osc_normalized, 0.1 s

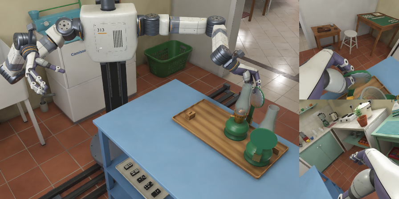R 566 -225 1200, 37 80 -47, 90 -44 -4, 96, tips 15 -12 123, 21 106 124, 4 106 125, -13 107 122, -28 104 102. L 549 620 1054, 62 22 -75, 31 -95 -3, 0, tips 15 -39 124, 24 -52 125, 6 -53 124, -10 -43 56, -22 -42 51. Base. Camera 1457 0 1729, -80 12 -59, 15 99 0

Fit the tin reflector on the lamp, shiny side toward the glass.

[0.000, 0.000, 0.000, 0.000, 0.000, 0.000, -1.00, 0.000, 0.000, 0.000, 0.000, 0.000, 0.000, 0.000, 0.000, 0.000, 0.000, 0.000, 0.000, 0.000, 0.000, 0.000, 0.000, 0.000, -0.013, 0.000, 0.000, 0.000, 1.00, 0.000, 0.000, 0.000, 0.000, 0.000, 0.000, 0.000, 0.000, 0.000, 0.000, 0.000, 0.000, 0.000, 0.000, 0.000, 0.000, 0.000, 0.000]
